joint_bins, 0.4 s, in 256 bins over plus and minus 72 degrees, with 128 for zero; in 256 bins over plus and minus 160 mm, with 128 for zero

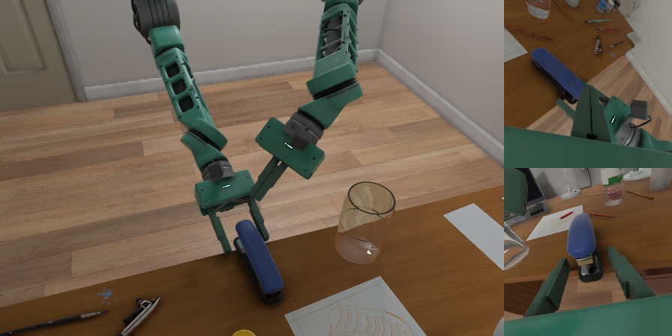R joints -6 -25 22 76 26 -2 155, 531 -178 728, 94 11 -33, 12 -99 0, 64. L joints -28 -12 67 29 56 -55 158, 514 -164 820, 33 -72 -62, -77 -58 27, 0. Torso joints 443. Base. Camera 971 -309 1313, -72 23 -66, 29 96 1

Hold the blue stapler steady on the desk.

128 132 121 132 132 128 125 64 127 132 125 126 128 130 127 0 128 128 128 128
